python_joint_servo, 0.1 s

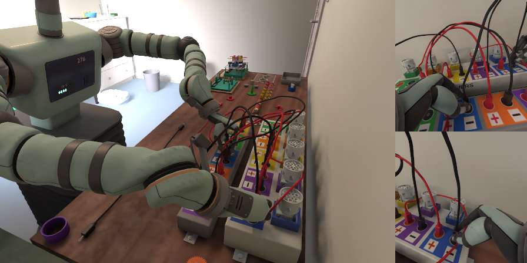R joints 90 52 -70 48 124 -45 32, 778 -220 92, 4 59 -81, 100 -7 0, 1, tips 12 30 105, 14 48 106, 6 37 53. L joints 97 38 -81 85 58 -59 132, 675 -33 68, 16 -56 -81, -96 -27 0, 1, tips 12 -29 104, 14 -47 106, 6 -38 53. Torso joints 128. Base. Camera 798 -531 437, -33 79 -51, 93 38 -1
right.servo_j([1.575, 0.908, -1.220, 0.844, 2.157, -0.788, 0.560])
right.gripper.move(0.001)
right.move_thumb(0.012, 0.030, 0.105)
right.move_index(0.014, 0.048, 0.106)
right.move_middle(0.006, 0.037, 0.053)
left.servo_j([1.695, 0.666, -1.412, 1.491, 1.009, -1.032, 2.312])
left.gripper.move(0.001)
left.move_thumb(0.012, -0.029, 0.104)
left.move_index(0.014, -0.047, 0.106)
left.move_middle(0.006, -0.038, 0.053)
torso.move(0.128)
base.move(0.000, 0.000, 0.000)

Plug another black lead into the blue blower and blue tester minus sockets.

right.servo_j([1.582, 0.904, -1.263, 0.834, 2.196, -0.763, 0.531])
right.gripper.move(0.000)
right.move_thumb(0.017, 0.065, 0.085)
right.move_index(0.021, 0.014, 0.084)
left.servo_j([1.683, 0.657, -1.414, 1.485, 0.992, -1.027, 2.318])
left.move_thumb(0.018, -0.064, 0.085)
left.move_index(0.022, -0.013, 0.083)
